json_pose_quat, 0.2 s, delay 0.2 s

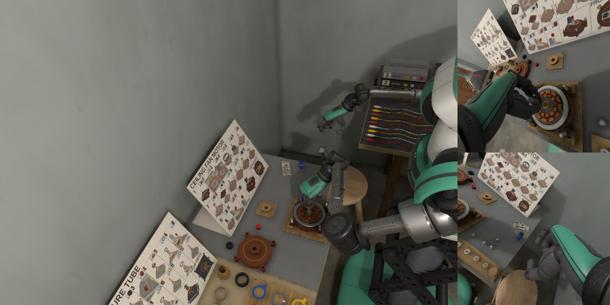R 395 -321 188, -3 17 -99, 98 17 0, 24, tips 16 20 107, 16 74 108, 6 44 74, -10 40 66, -22 39 60. L 410 8 116, -5 6 -100, -81 -58 1, 12, tips 14 -32 124, 23 -58 125, 6 -59 125, -10 -40 66, -21 -39 60. Base. Camera 238 836 1235, 37 -62 -70, -91 -39 -13
{"right": {"position": [0.395, -0.321, 0.188], "rotation": [0.067, -0.640, -0.763, -0.055], "gripper": 0.024, "thumb": [0.016, 0.020, 0.107], "index": [0.016, 0.074, 0.108], "middle": [0.006, 0.044, 0.074], "ring": [-0.010, 0.040, 0.066], "little": [-0.022, 0.039, 0.060]}, "left": {"position": [0.410, 0.008, 0.116], "rotation": [0.014, -0.888, 0.458, 0.034], "gripper": 0.012, "thumb": [0.014, -0.032, 0.124], "index": [0.023, -0.058, 0.125], "middle": [0.006, -0.059, 0.125], "ring": [-0.010, -0.040, 0.066], "little": [-0.021, -0.039, 0.060]}, "base": [0.000, 0.000, 0.000]}

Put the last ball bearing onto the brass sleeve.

{"right": {"position": [0.398, -0.321, 0.187], "rotation": [0.068, -0.640, -0.763, -0.054], "little": [-0.021, 0.039, 0.059]}, "left": {"position": [0.405, 0.011, 0.080], "rotation": [0.010, -0.888, 0.459, 0.042], "gripper": 0.010, "thumb": [0.018, -0.038, 0.123], "index": [0.025, -0.061, 0.126], "middle": [0.007, -0.065, 0.129], "ring": [-0.010, -0.040, 0.065]}}
